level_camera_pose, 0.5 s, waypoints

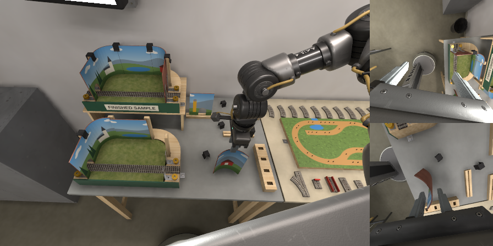R 177 569 341, -1 100 0, 7 0 100, 30. L -457 271 100, 0 100 0, 36 0 93, 110. Base. Head -14 52. Camera 769, 0 79 62, 100 0 0
R544642335499600500507500600030 L386568275500600500536500593110 B500500500 E500500

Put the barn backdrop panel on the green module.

R546656335500600500504500600030
